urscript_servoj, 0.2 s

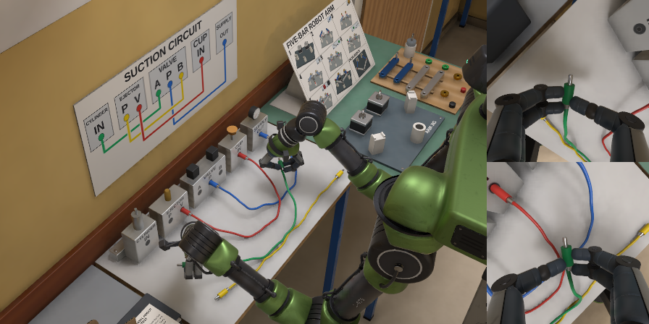R joints -10 15 117 13 -94 147, 563 -137 85, 11 -17 -98, -72 -70 4, 5, tips 0 -11 126, 12 12 131, -12 11 130. L joints 15 13 114 38 -95 129, 570 279 73, 17 0 -98, 67 -74 12, 5, tips 0 11 126, 12 -13 131, -12 -11 129. Torso joints 522. Base. Camera -97 996 1384, 41 -59 -70, -82 -57 0
servoj([-0.1770, 0.2532, 2.0393, 0.2192, -1.6410, 2.5606]) # right
rq_move(244) # right
set_thumb([0.000, -0.011, 0.126]) # right
set_index([0.012, 0.012, 0.131]) # right
set_middle([-0.012, 0.011, 0.130]) # right
servoj([0.2700, 0.2281, 1.9959, 0.6571, -1.6513, 2.2515]) # left
rq_move(245) # left
set_thumb([0.000, 0.011, 0.126]) # left
set_index([0.012, -0.013, 0.131]) # left
set_middle([-0.012, -0.011, 0.129]) # left
set_torso([0.522])
set_base([0.000, 0.000, 0.0000])

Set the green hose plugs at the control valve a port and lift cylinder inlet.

servoj([-0.2950, 0.3478, 1.9042, 0.2428, -1.6277, 2.4725]) # right
rq_move(254) # right
set_thumb([0.000, -0.001, 0.121]) # right
set_index([0.012, 0.000, 0.124]) # right
set_middle([-0.012, 0.003, 0.125]) # right
servoj([0.2927, 0.3230, 1.8841, 0.8058, -1.7196, 2.1035]) # left
rq_move(255) # left
set_thumb([0.000, 0.001, 0.120]) # left
set_index([0.012, 0.000, 0.124]) # left
set_middle([-0.012, -0.002, 0.125]) # left
set_base([0.000, 0.000, 0.0001])
